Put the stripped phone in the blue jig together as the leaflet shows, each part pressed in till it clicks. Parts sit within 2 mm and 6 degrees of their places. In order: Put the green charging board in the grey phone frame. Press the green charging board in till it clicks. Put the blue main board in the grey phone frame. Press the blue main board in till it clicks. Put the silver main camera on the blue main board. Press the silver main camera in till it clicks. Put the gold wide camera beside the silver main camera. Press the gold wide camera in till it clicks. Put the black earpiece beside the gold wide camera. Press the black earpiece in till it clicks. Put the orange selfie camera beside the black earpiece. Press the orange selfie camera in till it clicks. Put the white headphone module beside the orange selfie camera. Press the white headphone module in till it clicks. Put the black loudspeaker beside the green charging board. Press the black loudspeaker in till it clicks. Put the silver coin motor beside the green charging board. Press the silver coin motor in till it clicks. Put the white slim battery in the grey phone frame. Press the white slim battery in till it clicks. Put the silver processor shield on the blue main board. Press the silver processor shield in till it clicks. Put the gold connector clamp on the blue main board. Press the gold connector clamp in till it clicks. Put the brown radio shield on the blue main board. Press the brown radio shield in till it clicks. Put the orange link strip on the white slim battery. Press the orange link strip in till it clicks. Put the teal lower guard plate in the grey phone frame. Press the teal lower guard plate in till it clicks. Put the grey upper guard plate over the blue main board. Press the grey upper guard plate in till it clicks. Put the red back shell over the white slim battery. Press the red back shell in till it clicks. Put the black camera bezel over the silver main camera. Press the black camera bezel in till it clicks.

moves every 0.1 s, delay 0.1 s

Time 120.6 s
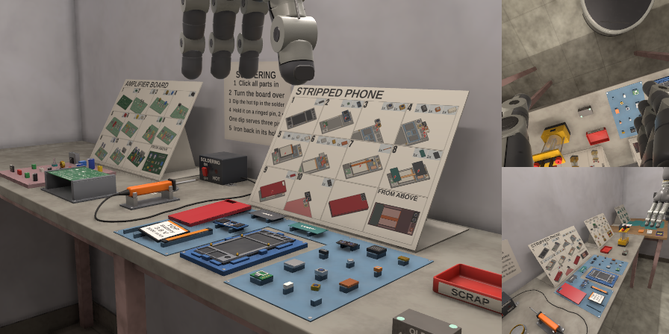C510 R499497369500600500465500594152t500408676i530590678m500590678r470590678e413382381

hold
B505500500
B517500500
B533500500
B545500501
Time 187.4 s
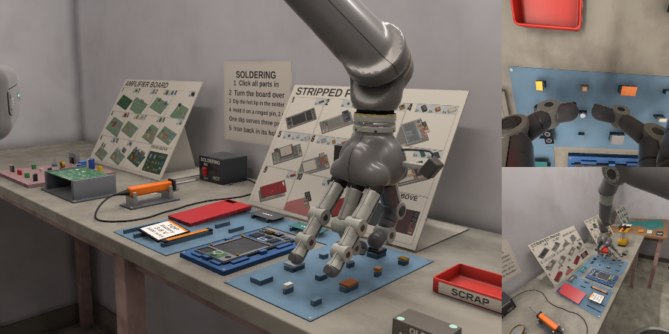C510 R544567439498600500428499431016t500479658i530625657m500518660r470625657e473432454

hold
hold
R500500500500500499500
hold
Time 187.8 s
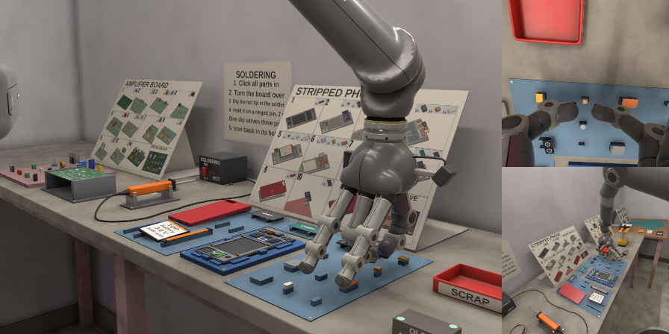C510 R546568437499600501428500431016t500479658i530625657m500518660r470625657e474433453

hold
R499505500500501500500t500500499m500499500
R500510500500502500500i500498502r500497503
R500510500i500500499r500499500
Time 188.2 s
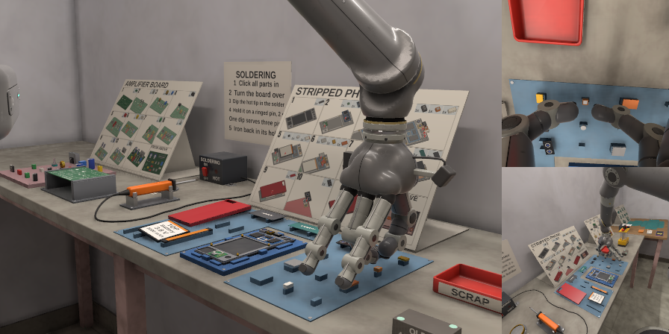C510 R546569437500600501427500431016t500479658i530625657m500518660r470625657e475434453

R500506500500501500500t500501500i500498501m500498500r500498502
R500502500i500501499m500499500r500501499
Rt500501500i500502498m500499500r500498501
Ri500505495m500499500r500501499
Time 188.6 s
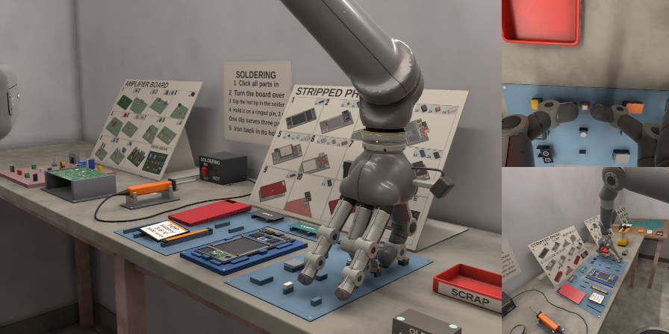C510 R546572437499600501426500433014t500479658i530619662m500516660r470624658e476436453

Rt500501500i500502498m500498500r500500499
Rt500505500i500505495m500496500r500505495
Rm500496500
Rt500505500i500506495m500496500
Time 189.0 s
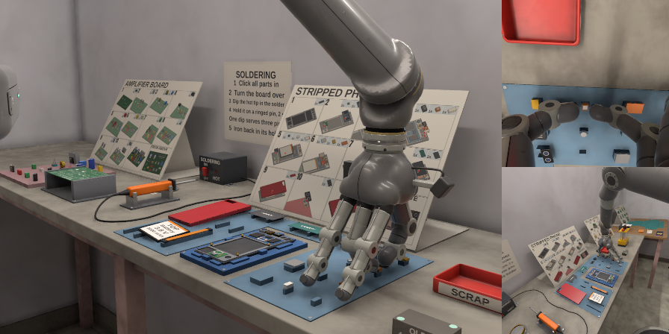C510 R546572437500600501426500433011t500481658i530619662m500515660r470619662e475436453

Rt500504500m500496500
Rt500504500m500496500
Rt500504500m500496500
Rt500500499m500499499r500505495
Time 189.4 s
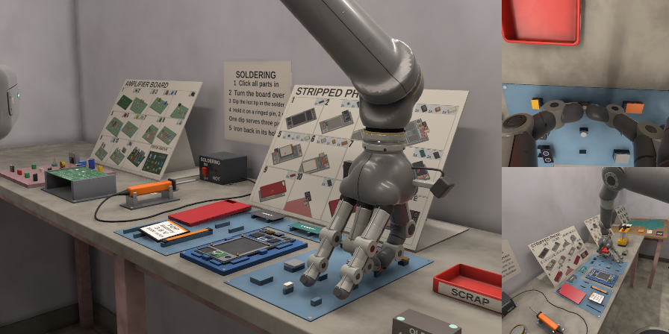C510 R546572437500600501426500433002t500485658i530624658m500511660r470619662e475436453

Ri500498502r500503497
Ri500497503m500498498r500502498
Rt500501499i500496503m500497499r500502498
Rr500502498
